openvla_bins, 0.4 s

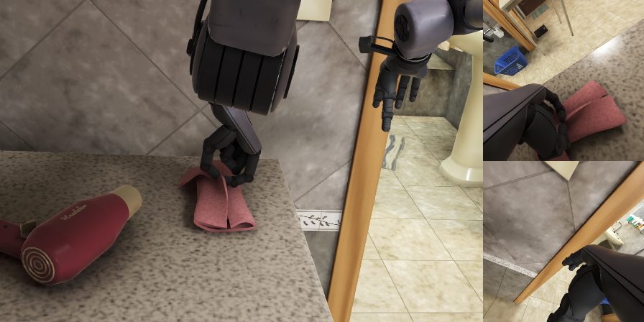R 265 -89 1129, -8 89 44, 14 -43 89, 96, tips 15 -12 123, 26 105 124, 5 106 125, -16 106 122, -40 102 103. L -42 31 985, -51 81 30, -84 -38 -39, 0, tips 15 -40 108, 22 -56 109, 5 -45 63, -12 -43 56, -28 -40 51. Camera 506, 8 -89 -44

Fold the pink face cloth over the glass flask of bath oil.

128 128 128 128 128 128 255 128 128 128 128 128 128 128 128 128 128 128 128 128 128 128 130 131 130 127 126 130 1 128 128 128 128 128 128 128 128 128 128 128 128 128 128 128
